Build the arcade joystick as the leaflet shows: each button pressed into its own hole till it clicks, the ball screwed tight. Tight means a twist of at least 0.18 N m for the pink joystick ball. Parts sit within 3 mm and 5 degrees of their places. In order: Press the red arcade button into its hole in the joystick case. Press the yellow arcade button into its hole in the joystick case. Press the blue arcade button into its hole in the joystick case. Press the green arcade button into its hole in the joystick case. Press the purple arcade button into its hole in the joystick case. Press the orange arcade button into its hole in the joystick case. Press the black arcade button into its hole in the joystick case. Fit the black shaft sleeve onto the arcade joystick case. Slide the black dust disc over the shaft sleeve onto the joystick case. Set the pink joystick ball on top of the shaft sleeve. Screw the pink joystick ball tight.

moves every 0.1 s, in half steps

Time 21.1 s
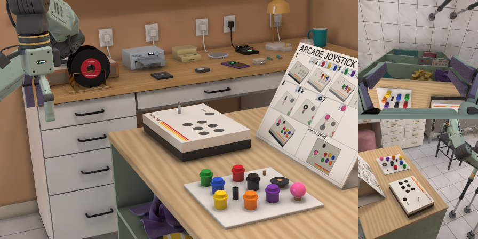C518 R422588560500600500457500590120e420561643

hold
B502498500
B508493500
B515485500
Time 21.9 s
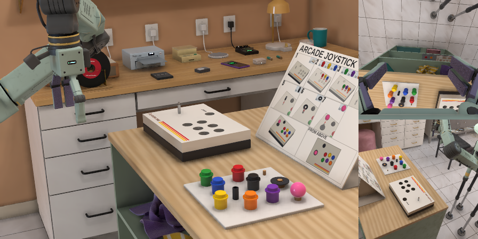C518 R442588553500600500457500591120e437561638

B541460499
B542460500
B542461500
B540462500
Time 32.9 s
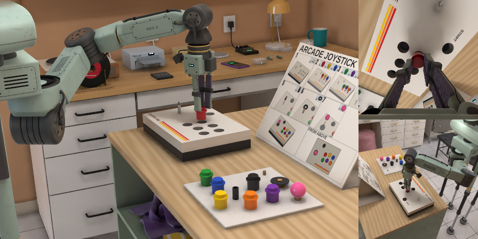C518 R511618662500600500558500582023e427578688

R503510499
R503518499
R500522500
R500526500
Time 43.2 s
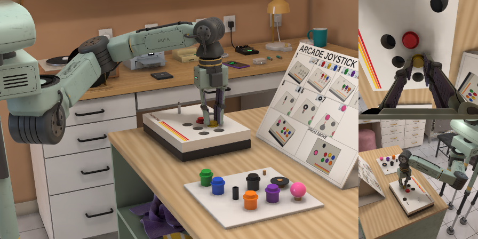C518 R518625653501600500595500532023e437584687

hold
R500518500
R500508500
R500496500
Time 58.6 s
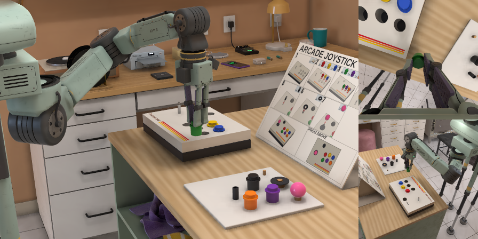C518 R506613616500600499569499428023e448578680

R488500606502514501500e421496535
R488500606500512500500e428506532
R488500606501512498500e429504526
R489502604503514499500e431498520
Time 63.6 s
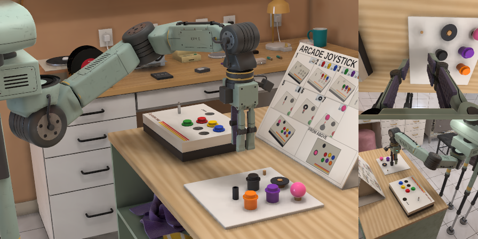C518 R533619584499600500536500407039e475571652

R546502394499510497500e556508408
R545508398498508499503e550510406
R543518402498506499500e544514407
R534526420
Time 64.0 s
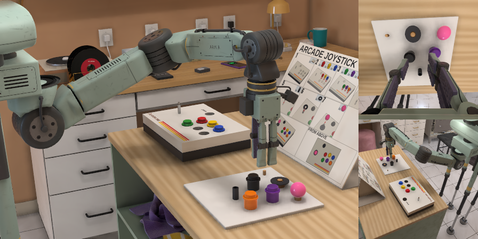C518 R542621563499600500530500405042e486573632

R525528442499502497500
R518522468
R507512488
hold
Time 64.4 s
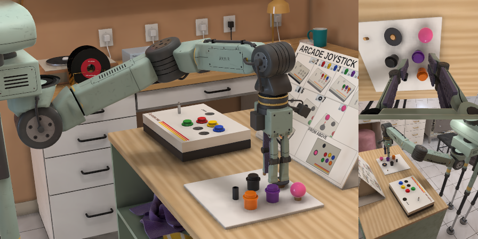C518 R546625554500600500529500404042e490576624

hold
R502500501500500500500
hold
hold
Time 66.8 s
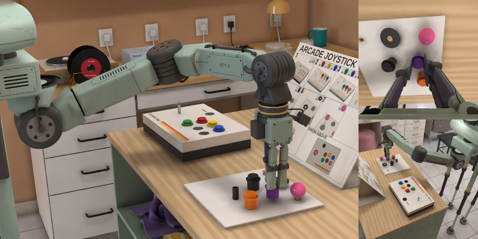C518 R546629554500600500529500404023e490578625

R495418511
R485424538500504500500e478462524
R473446568500506500500e468466558
R465472589500508500500e464480584
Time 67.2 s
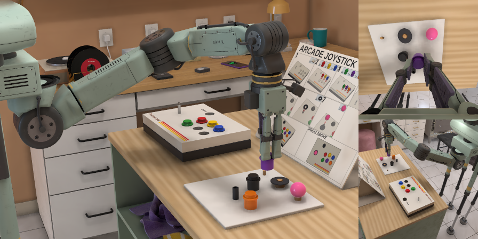C518 R543614562501600500527500404023e486571630

R461490599501508503500e461494591
R460500600501508503500e457498591
R459502602501508503500e451502589
R459502602502508501500e447504585
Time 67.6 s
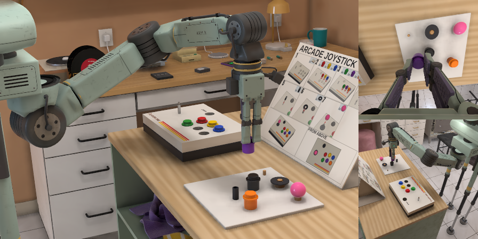C518 R534612583501600500521500402023e476570650

R460502600502510501500e443506580
R460502600501510503500e440508576
R461502603501508503500e437512574
R461502603499508502500e435516570
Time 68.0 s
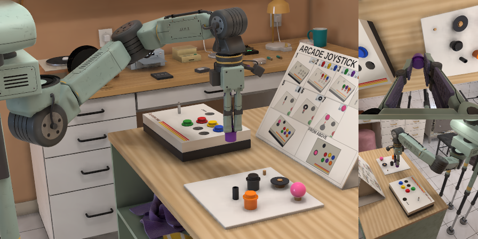C518 R527613601501600500516500401023e463571666

R459502602500508500500e431516565
R460500600502508501500e431516556
R459500602502510501500e432518552
R459500602501510503500e430520548
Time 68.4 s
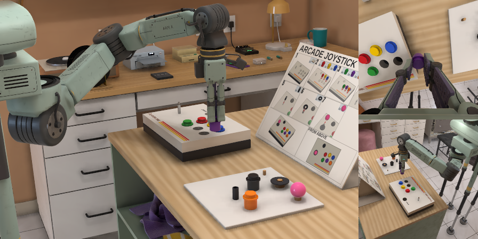C518 R517613625501600500509500400023e448575679

R460502600501508503500e430520543
R462504597502508501500e433522538
R467508586502508501500e440522531
R478520557e458520521
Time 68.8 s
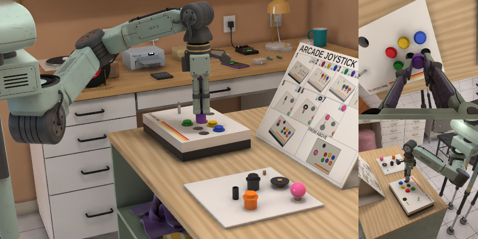C518 R509613645500600500502500400023e434580687

R489528529
R497522508
R501510503500500500500
hold
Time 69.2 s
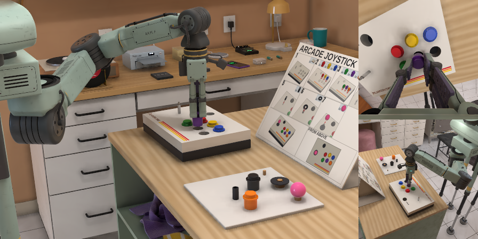C518 R508618649500600500502500400023e431582689

hold
R499504497
R499510497
R501516498
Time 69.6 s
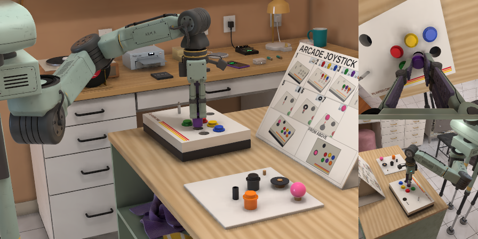C518 R508618648500600500502500400023e431583689

R503520499
R500526500
R500530500
R500530500e495510504
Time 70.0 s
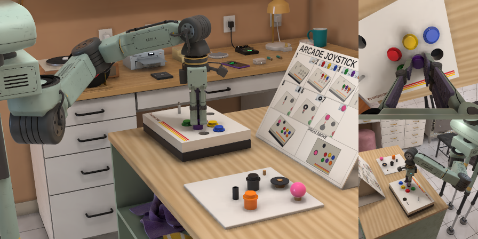C518 R508624648500600500502500400023e431586690

R500524500
R500516500
R500518500
hold
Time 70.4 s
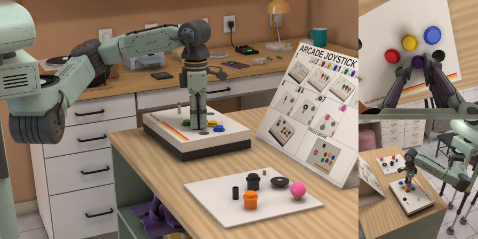C518 R508626648500600500502500400023e431587690

hold
R500506500
R500496500
R500492500
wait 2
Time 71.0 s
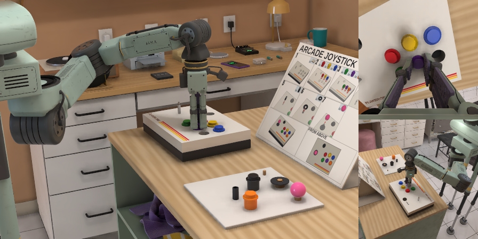C518 R508626648500600500502500400023e431587690

R500492500500500500510
R500492500500500500509
hold
hold
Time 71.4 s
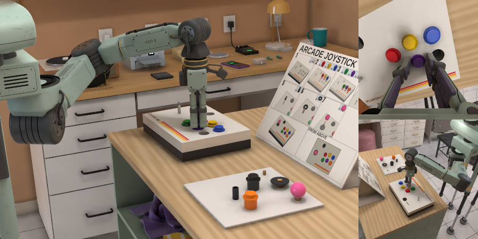C518 R508625648500600500502500400032e431587690

R501494498
R502478494
R507470471500498500500e517474487
R513476438500492500500e537468479
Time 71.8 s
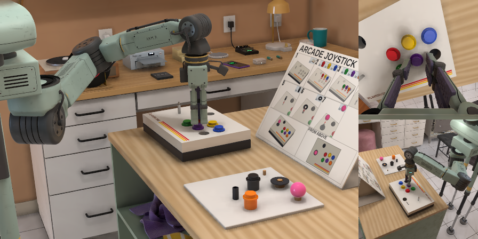C518 R509622647500600500502500400033e433584689

R520488413500488500503e554470470
R525496397500488500503e565474465
R525500397500486500500e568476460
R523500396500486500500e567480457
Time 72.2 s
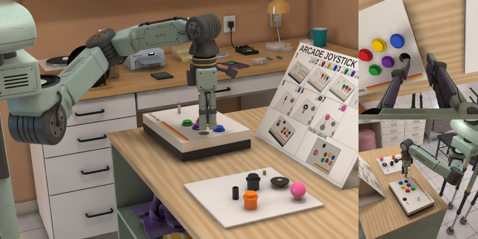C518 R513619629500600500510500401036e446578682

R524500395498486499500e566478452
R525500393498488499500e567480446
R525500393500488500500e566478440
R523500396500486500503e563482438
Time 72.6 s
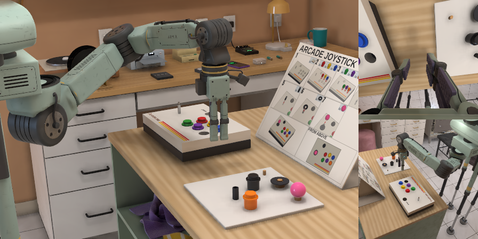C518 R519619604500600500521501402035e460573670

R524500395498486499500e562484432
R525500397498488499500e564504432
R525498393498486499500e570518426
R525500393498486499500e565512420
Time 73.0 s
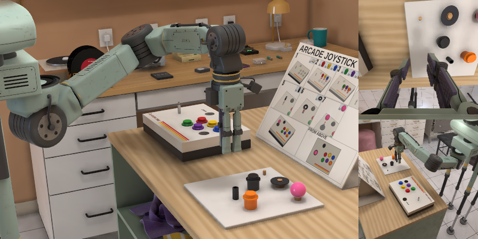C518 R524619582499600500531500405039e474573655

R526502396498486499503e552498417
R524502395501488498500e545494410
R524508399501490498500e538500413
R523518403498490499500e535508418
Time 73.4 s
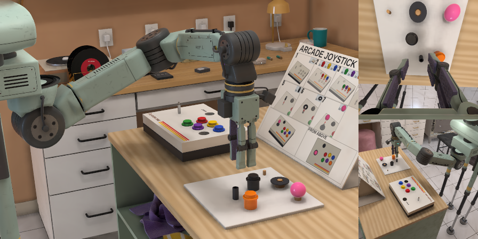C518 R529620560499600501539501408041e485573636

R520526420e527512434
R513528446
R508520472499500497500
R504510490
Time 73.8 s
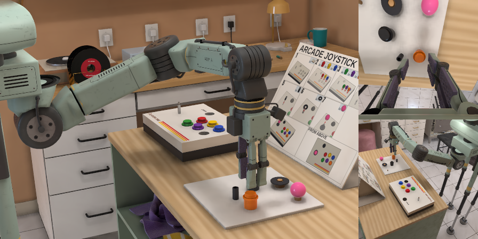C518 R532625547499600500542501409041e489575625

hold
R500500500
hold
R500506500500500500497
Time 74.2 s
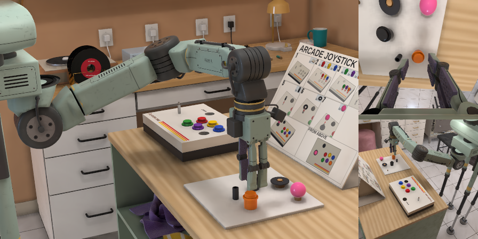C518 R532625547500600500542500409041e489576625

R500520500
R502530501500500500493
R502534501
R499526502
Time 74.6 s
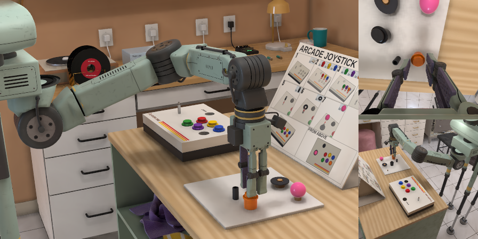C518 R533631547500600500542500409034e490578626

R500512500
R500502500
hold
R500500500500500500466
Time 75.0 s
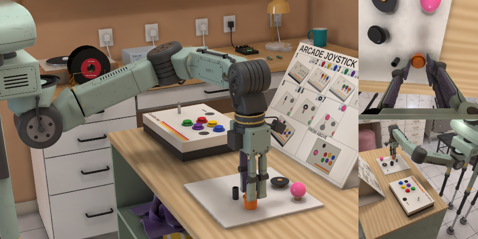C518 R533632547500600500542500409034e490579626

hold
hold
hold
hold
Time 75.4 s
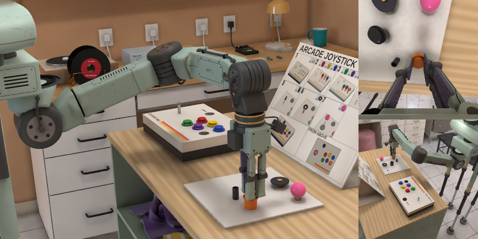C518 R533632547500600500542500409024e490579626

hold
hold
hold
hold
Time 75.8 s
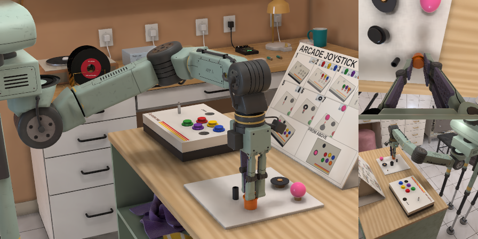C518 R533632547500600500542500409023e490579626

hold
R500484500e496488500
R500462500e492474495
R500432504e488464493
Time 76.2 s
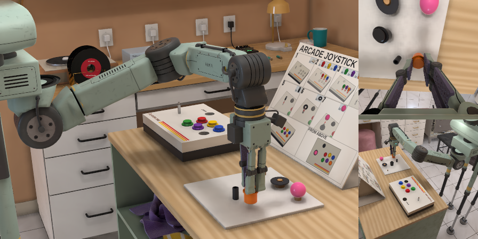C518 R533629547500600500542500409023e490577626

R497414512500498500500e484462499
R489422543500492500500e477466528
R482448576500488500500e470476562
R479474600499484502500e463484585
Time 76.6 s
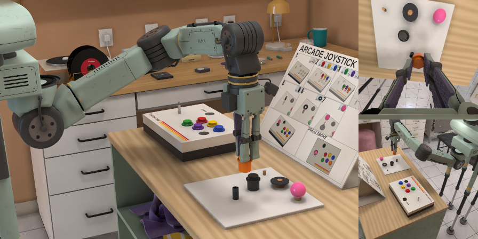C518 R530613558501600499547499412023e485570632

R478492607501484503500e457490591
R475500607501484503500e453496589
R474502612502482501500e446498589
R475502610502482501500e445504583
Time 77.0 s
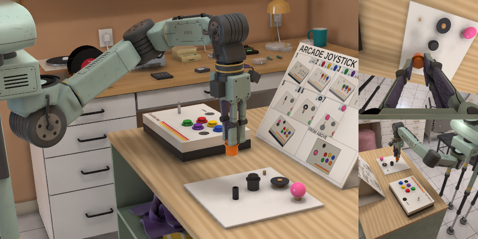C518 R525612578501600499557499418023e474569651

R475502607501484503500e443504575
R475500607501484503500e437506574
R477500608502484501500e436506568
R477500608502484501500e434508563
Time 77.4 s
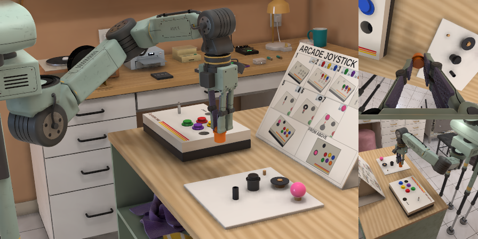C518 R520612603501600500567499426023e461570667

R478502607500484500500e432510559
R477502608500482500500e430512555
R476500605502482501500e432512547
R476502605501484503500e434512541
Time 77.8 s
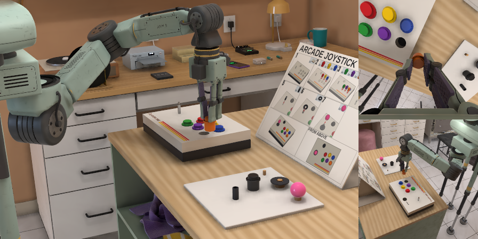C518 R515613623501600500575499434023e446572679

R478508595501486503500e441514534
R485520564502490501500e458516525
R492528531e481516514
R499522509e494508506
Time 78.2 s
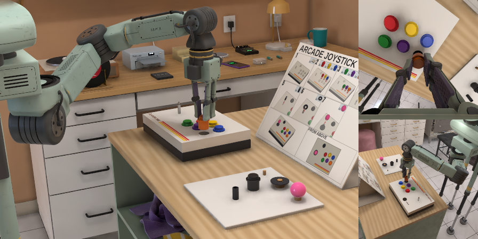C518 R511617638500600500580500439023e437576684

R499508502500500500500
R500500500
hold
hold
R500504500
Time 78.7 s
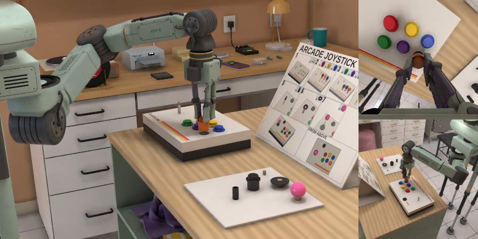C518 R512617638500600500580500439023e437576684

R500510500
R500516500
R502520501
R500526500
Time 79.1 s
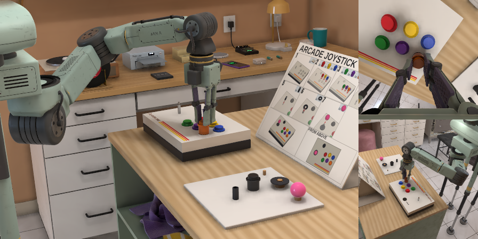C518 R512620638500600500580500439023e437578685

R500530500
R500530500
R500524500
R500518500e496502502
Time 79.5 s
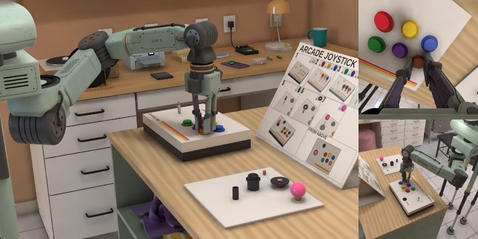C518 R512626638500600500580500439023e437581686

R501518498
hold
hold
R503506499
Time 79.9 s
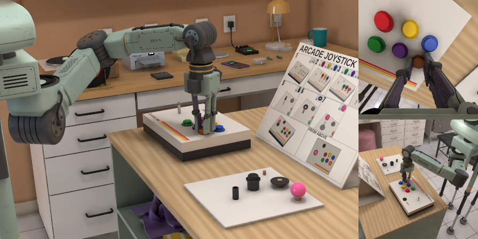C518 R511626638501600500580499439023e437580686

R503494499
R501492498
hold
hold
R501492498500500500510
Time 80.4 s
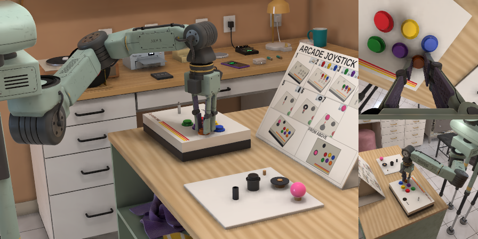C518 R512626638500600500580500439023e437580686

R501492498500500500509
hold
hold
R501492498
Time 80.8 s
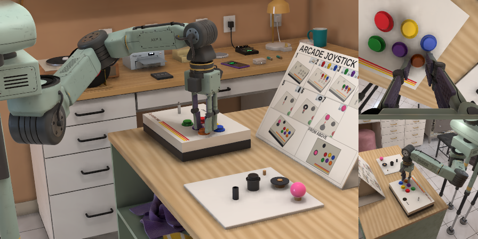C518 R512625637500600499579499439032e437580686

R503476495
R510470473
R522478438e544474471
R532490412502500501504e564472458
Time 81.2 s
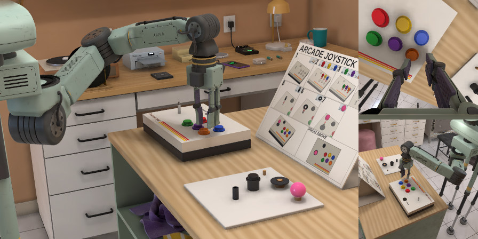C518 R513620633500600499580499439032e442577683

R539496401e573478452
R538500399500500500505e575486448
R537500396e574488443
R538500394e570488438
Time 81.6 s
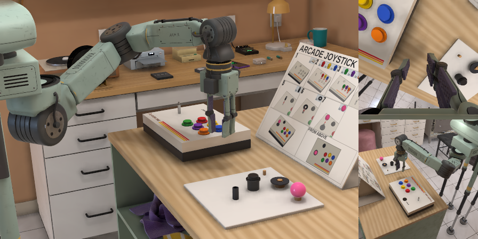C518 R522619610499600500580501439037e458573671

R540500395e569492432
R539500397498500499504e566494428
R537500396e564498425
R537508400e557500425
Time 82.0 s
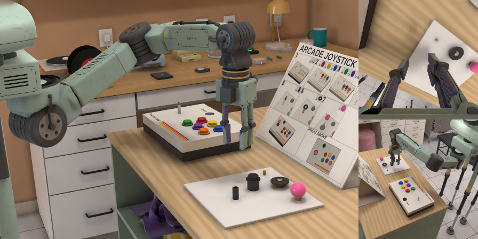C518 R530619588499600500580501439041e472571656

R535520406e553508427
R529528424e542512441
R520528446
R511520471
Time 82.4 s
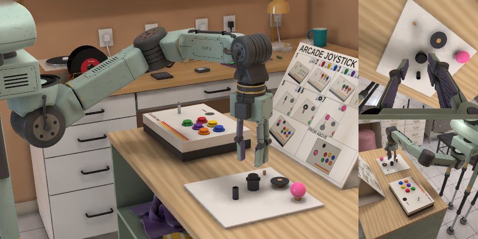C518 R536624572499600500580501439041e482573643

R505510489
hold
hold
hold
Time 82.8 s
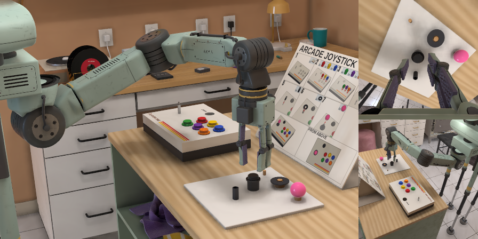C518 R537625571500600500580500439041e483574642

hold
R500514500500500500497
R500526500501500498493
R500534500
